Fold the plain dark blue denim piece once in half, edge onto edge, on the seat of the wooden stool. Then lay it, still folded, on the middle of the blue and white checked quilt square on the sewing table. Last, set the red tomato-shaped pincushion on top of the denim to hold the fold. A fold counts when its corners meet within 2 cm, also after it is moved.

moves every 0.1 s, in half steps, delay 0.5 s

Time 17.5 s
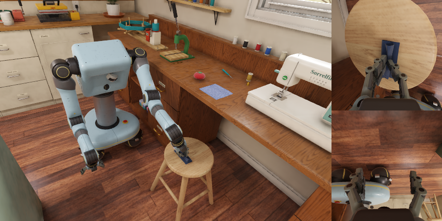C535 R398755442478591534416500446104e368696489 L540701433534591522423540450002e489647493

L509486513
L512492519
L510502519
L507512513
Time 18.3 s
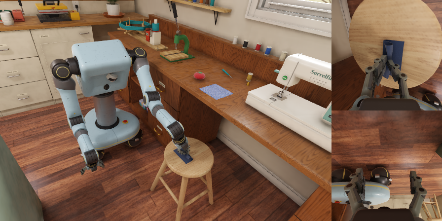C535 R398755442478591534416500446104e368696489 L542698436533592522423540450002e489650495

L500496500500500498512
L498492500500500498526
L496486500
L496480498498500502517
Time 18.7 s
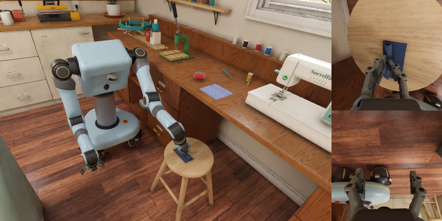C535 R398755442478591534416500446104e368696489 L542701437534592522423540450002e489652497

L502466500493500513500
L510456505486500523500
L509464509482500522500
L503484508480500520500
L499500510480500518500
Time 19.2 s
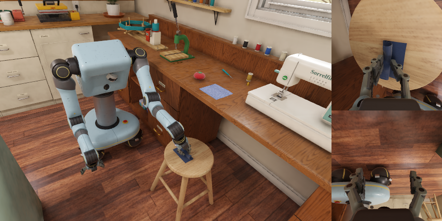C535 R398755442478591534416500446104e368696489 L542699437534591522424541450026e489653496

L499504510478500518500
L497510508478500518500
L499510506480500516500
L500506502489500511500
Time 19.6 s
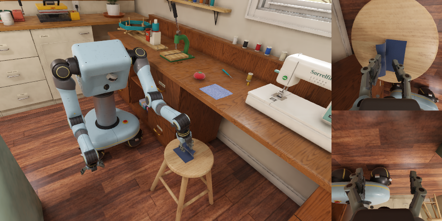C535 R398755442478591534416500446104e368696489 L543692438523596514420527447030e493653499

hold
hold
hold
hold
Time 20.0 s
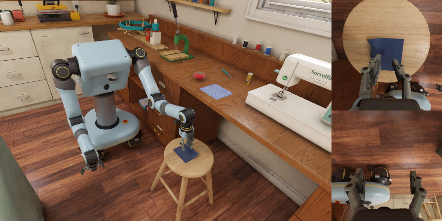C535 R398755442478591534416500446104e368696489 L543693439510599498417507444030e497660505

hold
L524502516502500502500
L549508533506500503503
L560516540506500505503
L557522538506498505500
L541528528508498503500
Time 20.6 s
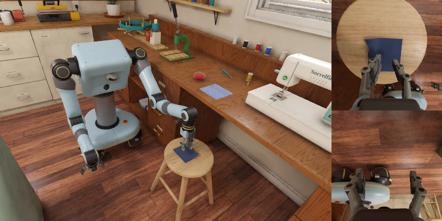C535 R398755442478591534416500446104e368696489 L543694440505600493417500444030e499661508

L523530516506498503500
L507528507504500502500
L502522502502500500493
L498512498
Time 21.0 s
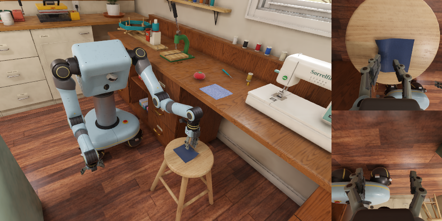C535 R398755442478591534416500446104e368696489 L551696445503600496417500444033e505659510

L494508497500500500492
L494508497
L494506499500500498493
L494506499
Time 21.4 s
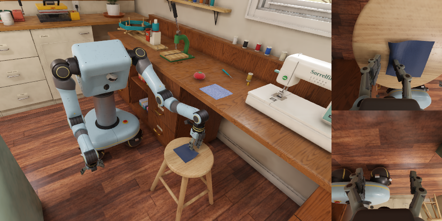C535 R398755442478591534416500446104e368696489 L557702449500600500418500443033e509657511

L492506497502500500493
L492506497
L492506497
L492506497500500500495
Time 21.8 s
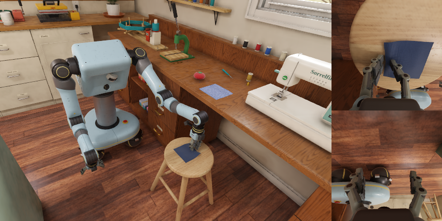C535 R398755442478591534416500446104e368696489 L556703448500600500417500444019e508657511

L492506497
L494506499
hold
hold
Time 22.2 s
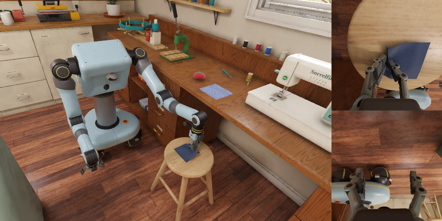C535 R398755442478591534416500446104e368696489 L556703447500600500417500444004e508657511

L492484497507498491500
L486464495514498481500
L475448486516500476500
L464448478519500474500
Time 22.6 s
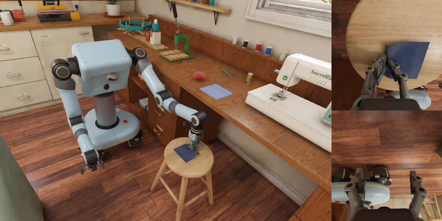C535 R398755442478591534416500446104e368696489 L555703447500600500417500444003e507657510

L457462472521500472500
L455480469519500474500
L460504474507500491500
L472520481493500507500
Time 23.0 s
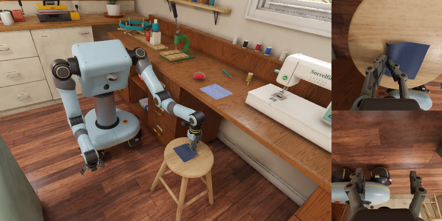C535 R398755442478591534416500446104e368696489 L553700446507600504418508443003e504657508

L487530491484500521500
L496532498481500528500
L502530502479500532500
L504522504479500530500
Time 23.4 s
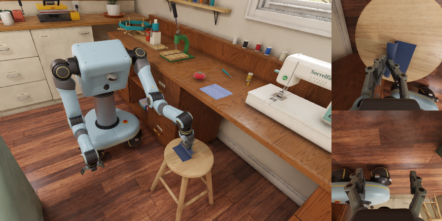C535 R398755442478591534416500445104e368696489 L545692441525595518422531446003e493654499

L504512502486500519500
hold
hold
L500498502
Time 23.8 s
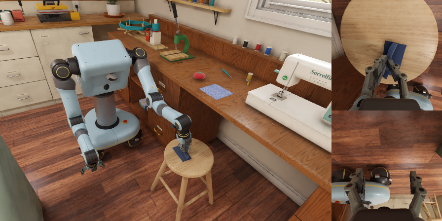C535 R398755442478591534416500446104e368696489 L541698438514599510419517444003e494656501

hold
hold
L496500500495500508500
L494502497491500513500
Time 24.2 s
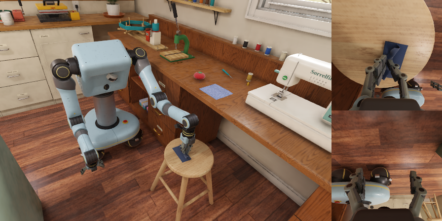C535 R398755442478591534416500446104e368696489 L542701438500600500418500443003e500657505

L494502497488498517500
L492500497486498519514
L490498495488500517500
L489498493491500513530
L485496490
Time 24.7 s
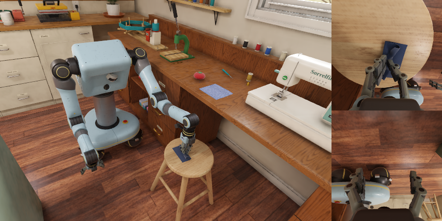C535 R398755442478591534416500446104e368696489 L541701438497600498418496443003e500657505

L485496490498500502526
L485496488
L487496491
L492496495
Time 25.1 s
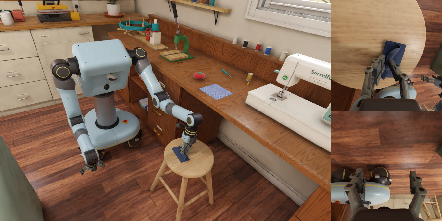C535 R398755442478591534416500446104e368696489 L540701437485598490419482444016e503658508

hold
hold
hold
L500494502500516500500
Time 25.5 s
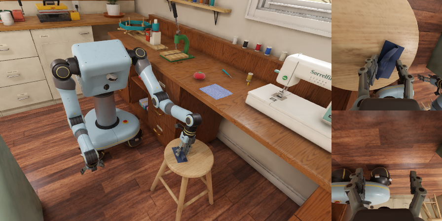C535 R398755442478591534416500446104e368696489 L536701435483598488420479444048e502658508

L500488500500532500500
L501490492500538500500
L502496482500538500500
L500500478500538500500
L498498478500534500500
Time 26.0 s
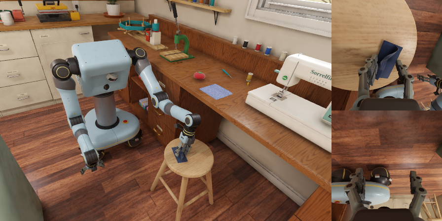C535 R398755442478591534416500446104e368696489 L536700435483598488420479444048e502658507

L497498488500520500500
L498498496498508500500
hold
hold
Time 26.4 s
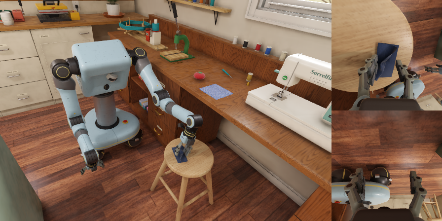C535 R398755442478591534416500446104e368696489 L536699433480598493408479466048e503651503

hold
hold
hold
hold
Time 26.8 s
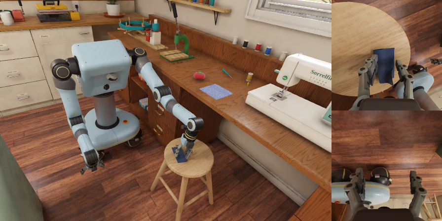C535 R398755442478591534416500446104e368696489 L536699430479598496404479482048e504642499

L503486506503494492495
L508474517504490482482
L513480533505486474500
L518494546505484472500
L511500533504490482500
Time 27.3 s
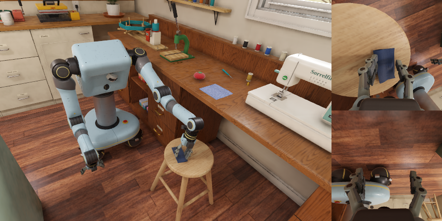C535 R398755442478591534416500446104e368696489 L536699430479598496404479482048e504643499

hold
L500498502500500498500
hold
hold
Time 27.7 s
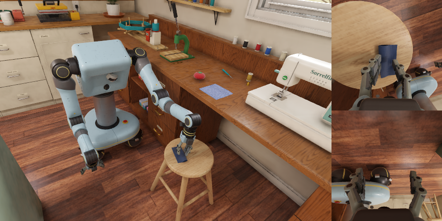C535 R398755442478591534416500446104e368696489 L538696433491600497403490476030e501652502

L498512502
L498526502502502498500
L498534502
L500530500500502498490
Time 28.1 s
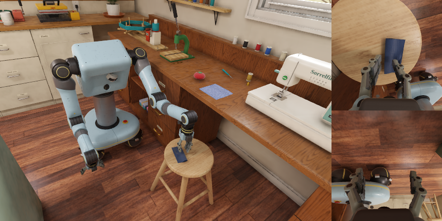C535 R398755442478591534416500446104e368696489 L539696438499600498404499471030e498658505

L498520500
L492506499500500500480
L490504499
L492504499500500500494
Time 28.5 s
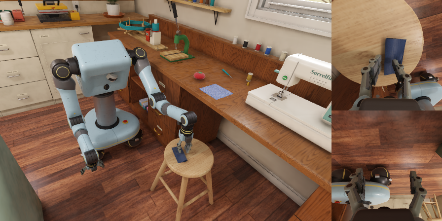C535 R398755442478591534416500446104e368696489 L539699438500600498404499472030e498659505

L490504499500500500495
L490504499
hold
L496500500500498500500
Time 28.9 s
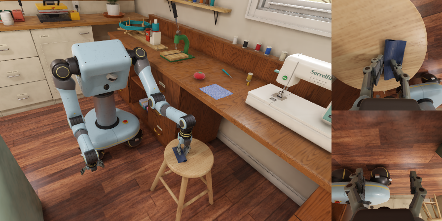C535 R398755442478591534416500446104e368696489 L538703437500600498404500473012e497660505

L498486502494494497500
L500468502488488495500
L509442509483482492500
L516424518479480490500
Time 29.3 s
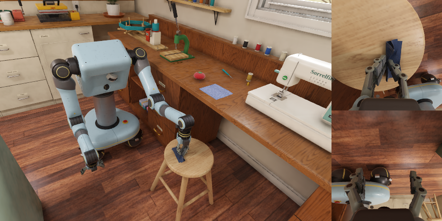C535 R398755442478591534416500446104e368696489 L537703437500600498404500472004e496661505

L525418531479478490500
L530422539479476490500
L534432544479476490500
L534446544481478490500
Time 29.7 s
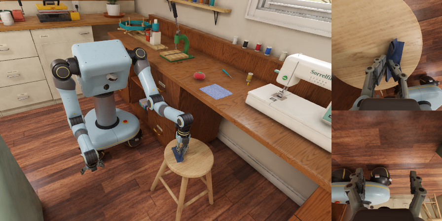C535 R398755442478591534416500446104e368696489 L536700437503600494405501468004e495663507

L521468528488486495500
hold
L502498500500500500500
hold
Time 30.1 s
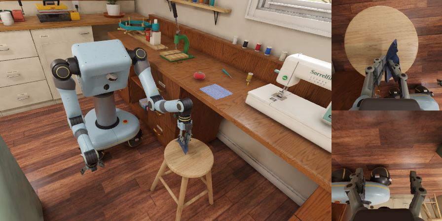C535 R398755442478591534416500446104e368696489 L541683443512597479412501453004e496668513

hold
hold
hold
R502496500 L498494502
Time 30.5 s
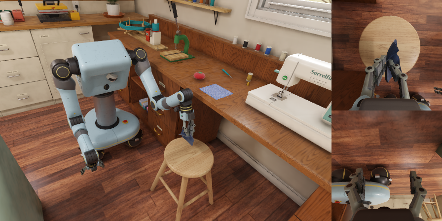C535 R398755442478591534416500446104e368696489 L545676449519594472417500444004e500671518

R502488500e502488500 L500486500e498488502
R502478498e502478498 L500476500e498476504
R500470498e500468498 L500468500e495466506
R500464498e500462500 L500464502498500500500e495458506
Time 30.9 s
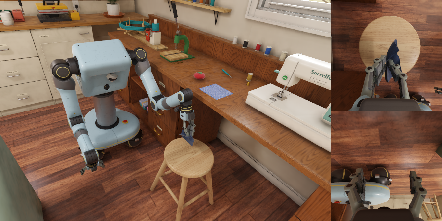C535 R398755442478591534416500446104e368696489 L546676449519594472417500444004e500671518

R500456498498500500500e500456500 L500454500e495450506
R500450500e500454502 L500448502e496446504
R500446502e500454502 L498446500e496444502
R500448500e500454500 L498448500e496446502
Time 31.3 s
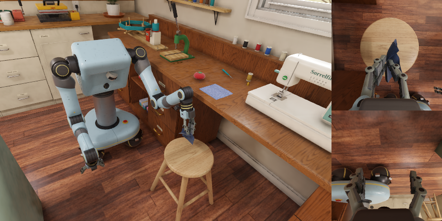C535 R399751442478592534416500446104e368694489 L546672449519594471417500444004e500668518

R500456500e500454498 L500456502e494448503
R500460500e500454500 L500460502e493450505
R500458500e500454500 L500456502e493450505
R500458500e500454500 L500458500e493450505
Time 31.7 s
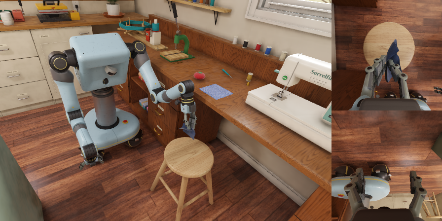C535 R399741441478592533416499446104e368685489 L546662449519594471417500444004e499658519

R500458500e500454500 L500458500e493450505
R500460500e500454500 L500460500e493450505
R500456500e500454500 L500456502e493450505
R500458502e498454502 L500458502e493450505
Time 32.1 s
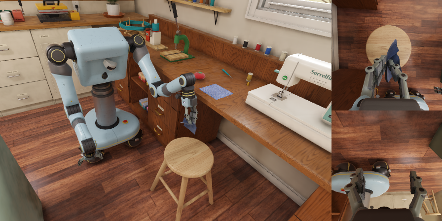C535 R399732441478592533416499446104e368675489 L546652449519594471417500445004e498646520

R500460502e498454500 L500458502e493450505
R500458502e498454500 L498458500e494450503
R500458500e498454500 L500458500e494450503
R500460500e500454500 L500460502e494452503
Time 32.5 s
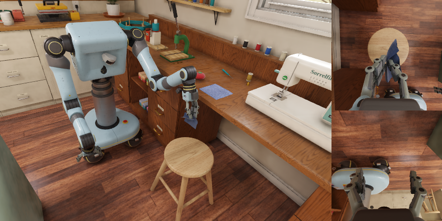C535 R399723441478592533416499446104e368665489 L546643449519594471417500445004e497635521

R500462500e498454500 L500462502e495452506
R498458500e498454500 L500458500e496450504
R498458502e498454500 L500458500e496450504
R500458502e500454500 L500460502e496450504
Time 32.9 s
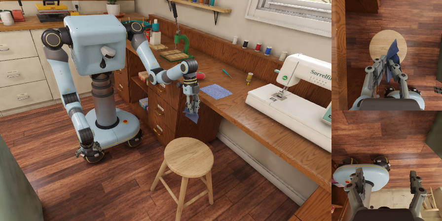C535 R399714441478592533416499446104e368655489 L546634449519594471417500445004e496624522

R500458502e500454500 L498460502e496452504
R500458500e500454498 L500458500e496450504
R498458502e500454498 L500456500e496450502
R500458500e500454498 L500460502e496450504
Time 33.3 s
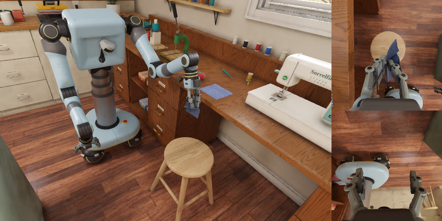C535 R399705441478592533416499446104e368645489 L546625449519594471417500445004e496614523

R500458502e500452498 L498458502e496450504
R500458502e500452498 L500458500e496448502
R500458502e500452498 L500458500e496448502
R498460502502500500500e500452498 L500462502502500500500e496450502
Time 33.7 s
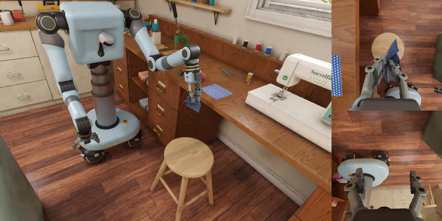C535 R399696442478592533416499446104e368635489 L546617449519594471417500445004e495603524

R498464502e500454498 L498464502e496452504
R498470500e502454498 L498472500e495458506
R500478502e502466500 L500480500e496470504
R500488502e500482500 L500488502e498484502
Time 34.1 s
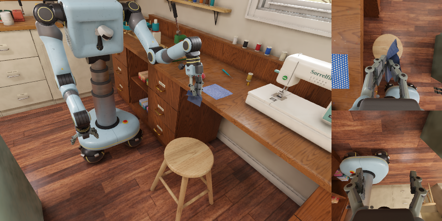C535 R399687442478592533416499446104e368625489 L546608449519594471417500444004e494592524

hold
L500496500
hold
L500496500
